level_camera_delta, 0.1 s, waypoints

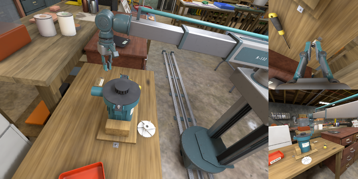R -99 403 580, 0 100 -1, -82 0 -58, 11. Base. Camera 607, 8 69 72, 99 -11 0

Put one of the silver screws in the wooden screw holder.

R440580550501590500496 B500500500
